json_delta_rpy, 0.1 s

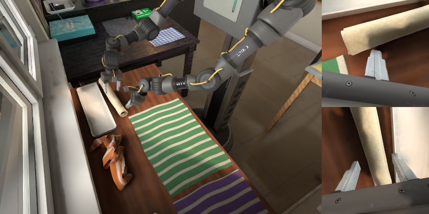R 650 -214 870, 23 1 -97, 97 4 23, 65. L 610 -87 825, 53 -30 -79, -50 -87 0, 0. Camera 783 602 1606, -32 -57 -76, -86 51 -1

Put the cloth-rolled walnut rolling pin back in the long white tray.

{"right": {"position": {"x": 0.7, "y": -0.1, "z": -4.4}, "rotation": {"roll": -0.1, "pitch": -0.3, "yaw": -0.1}}}
